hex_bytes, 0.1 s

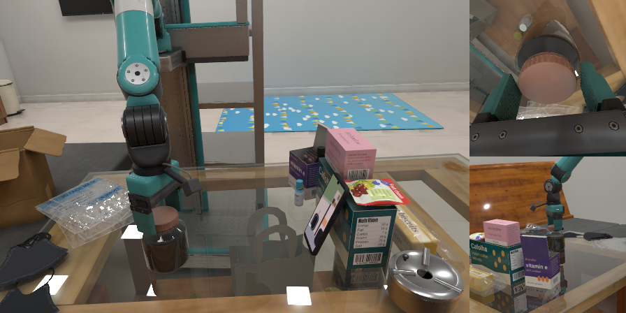R -164 363 534, 0 100 0, -45 0 -89, 77. Camera 477, -2 41 91, 100 5 0

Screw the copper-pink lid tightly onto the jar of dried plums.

8008017F28008008002F8
